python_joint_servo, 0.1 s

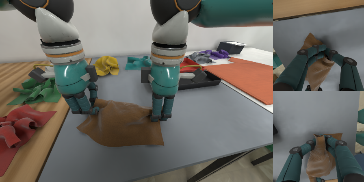R joints 66 47 -68 117 -110 89 93, 357 -111 33, -1 0 -100, -98 20 1, 1, tips 0 -8 145, 12 8 147, -12 11 146. L joints 89 42 -91 106 -97 71 72, 395 68 36, -1 0 -100, 98 -19 -1, 0, tips 0 24 143, 12 12 140, -12 10 141. Torso joints 481. Base. Head -12 38. Camera 193 -18 248, 77 -17 -61, -21 -98 0
right.servo_j([1.159, 0.817, -1.188, 2.045, -1.920, 1.560, 1.631])
right.gripper.move(0.001)
right.move_thumb(0.000, -0.008, 0.145)
right.move_index(0.012, 0.008, 0.147)
right.move_middle(-0.012, 0.011, 0.146)
left.servo_j([1.553, 0.732, -1.588, 1.846, -1.694, 1.236, 1.262])
left.gripper.move(0.000)
left.move_thumb(0.000, 0.024, 0.143)
left.move_index(0.012, 0.012, 0.140)
left.move_middle(-0.012, 0.010, 0.141)
torso.move(0.481)
base.move(0.000, 0.000, 0.000)
head.move(-0.211, 0.661)

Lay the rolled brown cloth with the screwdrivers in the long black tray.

right.servo_j([1.163, 0.819, -1.184, 2.047, -1.913, 1.564, 1.632])
right.gripper.move(0.000)
right.move_thumb(0.000, 0.004, 0.140)
right.move_index(0.012, -0.001, 0.143)
right.move_middle(-0.012, 0.002, 0.143)
left.servo_j([1.556, 0.735, -1.585, 1.849, -1.688, 1.239, 1.261])
left.gripper.move(0.001)
left.move_thumb(0.000, 0.014, 0.140)
left.move_index(0.012, 0.015, 0.138)
left.move_middle(-0.012, 0.015, 0.138)
